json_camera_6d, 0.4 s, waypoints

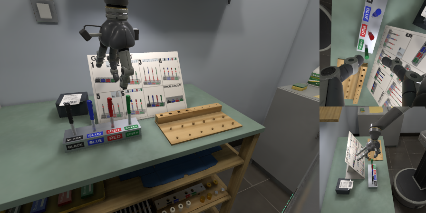R -134 -94 537, -9 84 53, -56 -49 67, 41, tips 0 -33 176, 30 124 157, 0 31 178, -30 124 158. Camera 389, 3 -89 -46
{"arm": {"position": [-0.134, -0.094, 0.537], "rotation": [-0.823, 0.237, -0.516, -0.560, -0.487, 0.670], "gripper": 0.041, "thumb": [0.000, -0.033, 0.176], "index": [0.030, 0.124, 0.157], "middle": [0.000, 0.031, 0.178], "ring": [-0.030, 0.124, 0.158]}}

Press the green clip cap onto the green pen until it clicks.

{"arm": {"position": [-0.159, -0.113, 0.527], "rotation": [-0.376, 0.412, -0.830, -0.923, -0.247, 0.296], "gripper": 0.040, "thumb": [0.000, -0.033, 0.176], "index": [0.030, 0.125, 0.157], "middle": [0.000, 0.031, 0.178], "ring": [-0.030, 0.124, 0.157]}}
